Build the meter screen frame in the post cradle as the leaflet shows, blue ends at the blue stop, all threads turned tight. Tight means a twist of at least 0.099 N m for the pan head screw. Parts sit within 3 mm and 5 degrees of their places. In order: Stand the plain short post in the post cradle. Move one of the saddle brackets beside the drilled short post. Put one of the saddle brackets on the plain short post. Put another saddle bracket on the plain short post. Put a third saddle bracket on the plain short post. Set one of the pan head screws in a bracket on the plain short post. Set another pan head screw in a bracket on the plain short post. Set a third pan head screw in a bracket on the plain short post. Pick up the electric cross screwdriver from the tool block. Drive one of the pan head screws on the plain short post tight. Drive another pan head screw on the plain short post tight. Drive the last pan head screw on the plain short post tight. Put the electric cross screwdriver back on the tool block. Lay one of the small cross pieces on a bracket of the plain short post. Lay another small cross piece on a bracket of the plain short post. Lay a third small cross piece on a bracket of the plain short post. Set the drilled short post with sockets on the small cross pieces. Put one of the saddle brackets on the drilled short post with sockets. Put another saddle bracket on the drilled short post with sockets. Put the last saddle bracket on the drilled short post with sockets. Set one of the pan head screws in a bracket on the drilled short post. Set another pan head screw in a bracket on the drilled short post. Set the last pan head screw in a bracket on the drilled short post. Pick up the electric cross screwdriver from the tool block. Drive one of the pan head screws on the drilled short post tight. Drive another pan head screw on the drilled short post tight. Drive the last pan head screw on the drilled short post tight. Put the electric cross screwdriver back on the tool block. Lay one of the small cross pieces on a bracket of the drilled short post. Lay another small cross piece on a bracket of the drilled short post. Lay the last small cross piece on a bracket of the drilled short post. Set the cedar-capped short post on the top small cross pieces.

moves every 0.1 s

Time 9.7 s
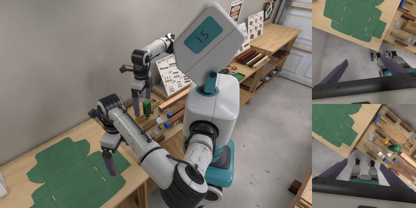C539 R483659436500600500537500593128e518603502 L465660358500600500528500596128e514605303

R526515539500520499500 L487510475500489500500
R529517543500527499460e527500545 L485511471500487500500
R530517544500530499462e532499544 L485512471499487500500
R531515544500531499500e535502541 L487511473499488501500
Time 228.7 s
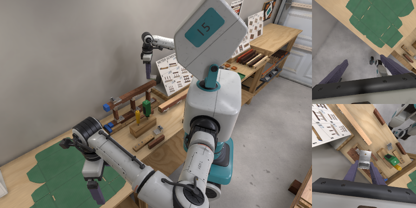C539 R483677537501600500496500400042e553632551 L453662337500600500498500600128e514611296

R453497474500464501500e458490479
R455501474500464501500e457496476
R458504477500466501500e461499475
R464509480500469501500e468501477
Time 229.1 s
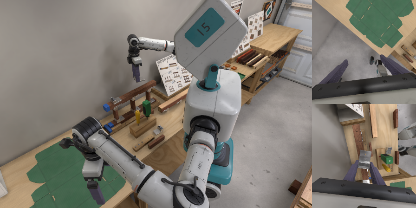C539 R464677526501600500548500412042e534629540 L453662337500600500498500600128e514611296

R474515486500477501500e480504484
R484519492500485501500
R493516497500493501500
R499510499
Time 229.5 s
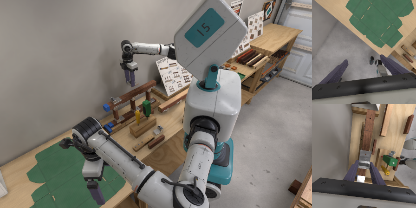C539 R455684521500600500568500427042e528631536 L453662337500600500498500600128e514611296

R501505500500500500500
R500502500
hold
hold
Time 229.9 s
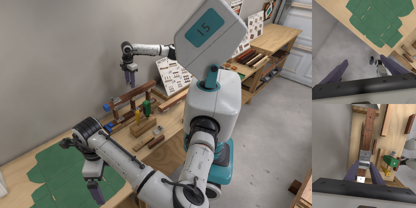C539 R455685521500600500568500427042e528632536 L453662337500600500498500600128e514611296

hold
R500504500
R500509500
R499517500
R499522500
